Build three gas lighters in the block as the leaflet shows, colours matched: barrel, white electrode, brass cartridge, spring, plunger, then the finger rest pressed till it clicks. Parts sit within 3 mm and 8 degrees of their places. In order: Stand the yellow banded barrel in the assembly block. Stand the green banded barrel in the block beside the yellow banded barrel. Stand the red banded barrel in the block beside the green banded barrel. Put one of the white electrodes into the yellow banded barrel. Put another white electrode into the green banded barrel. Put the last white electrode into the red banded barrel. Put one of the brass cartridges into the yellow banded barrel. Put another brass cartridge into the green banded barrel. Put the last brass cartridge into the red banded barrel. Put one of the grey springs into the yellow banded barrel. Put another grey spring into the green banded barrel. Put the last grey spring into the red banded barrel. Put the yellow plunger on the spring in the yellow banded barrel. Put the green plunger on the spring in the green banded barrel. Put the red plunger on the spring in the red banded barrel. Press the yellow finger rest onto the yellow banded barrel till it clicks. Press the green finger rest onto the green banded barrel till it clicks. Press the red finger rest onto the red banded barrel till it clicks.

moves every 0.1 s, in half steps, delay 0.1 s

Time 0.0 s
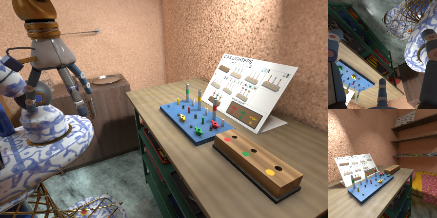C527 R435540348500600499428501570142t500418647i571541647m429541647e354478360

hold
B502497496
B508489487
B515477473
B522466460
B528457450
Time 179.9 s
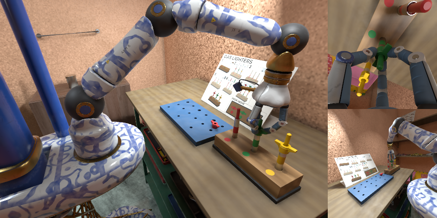C527 R566577359492600500591507540017t500481646i514508645m488507645e497498389

R500524500t500532478i475478477m522481481
R500528500t500535475i471476473m526479478
R501530502t500534477i464479466m535480467
R501532502t500535476i463478465m536479465
R501534502t500535476
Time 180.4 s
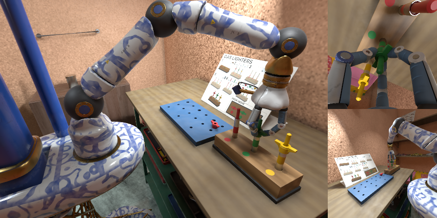C527 R566579359493600500591507540015t500482645i513508644m489507643e497498389

Rm535479466
R501528502
R501518502
R501508502
R501498502
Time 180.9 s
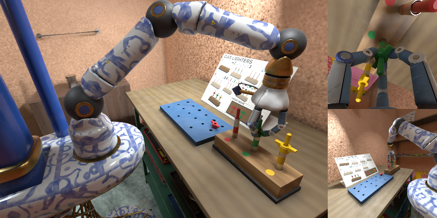C527 R566579359492600500591507541015t500482645i512509643m490507642e497499389

R501490502
R500486500
R500484500t500531481i469478472m531482472
Rt500526486i474481480m526485480
hold
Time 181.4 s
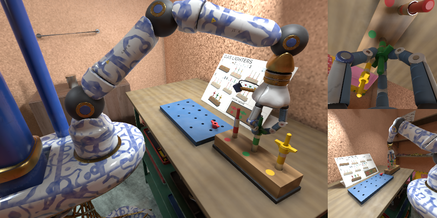C527 R566577359492600500591507540015t500482645i512510644m489507643e497498388

Rt500526485i474481479
hold
hold
R498500501500498500500
R497502499500494500500
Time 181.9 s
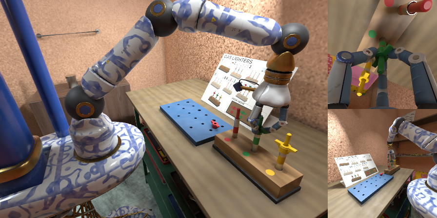C527 R566576359492600500591507541016t500482646i512510644m489507643e497498388

R499504498500492500500
R499504498502490499500
R500504500502488499500
R500504500500488500500
R500504500500492500500
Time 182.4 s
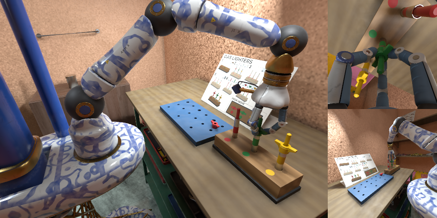C527 R566578359492600500587507549016t500482646i512510644m489507643e497497388

R499502498500494500500t500521489i479485485m521488485
Rt500507497i492494496m508496496
R500502500t500499500i500500501m499500500
Rt500499500i501501500m499500500
Rt500499500i501501500m499501500
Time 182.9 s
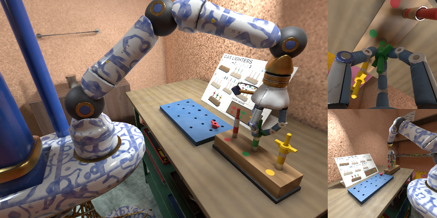C527 R566578359493600500585506552020t500479646i514511645m487508644e497497388

Rt500499499i502501499m499501500
Rt500495500i505503500m494504501
Rt500489500i512505501m487507502
Rt500491500
R499496498t500495500i508502501
R499492498m496502501
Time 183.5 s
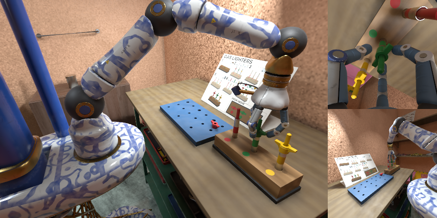C527 R566578359492600500585507552043t500469646i525515646m476514646e497497388

R500488500
R498482501
R500468500
R499456503e491492504
R494444520
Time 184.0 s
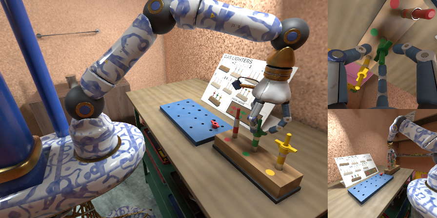C527 R566573359493600500585506552046t500469646i526515646m474516647e496496387

R486438545
R477452570501506497500
R468474590499514496500
R463492601499518496500
R462502603499518496500e447478547
